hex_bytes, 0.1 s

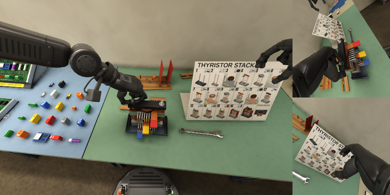R 404 247 302, 0 100 0, 0 0 100, 62, tips 15 8 124, 23 85 125, 6 85 126, -10 41 66, -21 39 59. L -50 366 261, 0 100 0, -98 0 -19, 6, tips 17 -31 107, 19 -61 108, 7 -43 74, -10 -40 66, -22 -39 60. Base. Head 0 48. Camera 563, 0 79 62, 100 0 0

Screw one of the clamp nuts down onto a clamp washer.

7F87FF8038008008005918008008008008008008008008008008008008008008008057F78017FF8068C6F808057F77DF80382E7E78007FF7EB8008007EB80A8017E8800800800800800
